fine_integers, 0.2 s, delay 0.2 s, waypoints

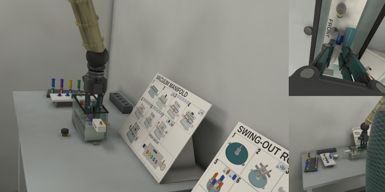R 654 -294 99, -1 0 -100, 99 -14 -1, 21. Camera 124 -1521 576, 51 82 -28, 86 -50 10
65440,-29368,9933,-23692,-20491,145,2137

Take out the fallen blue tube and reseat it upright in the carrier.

65436,-29375,8872,-23824,-20481,64,2137
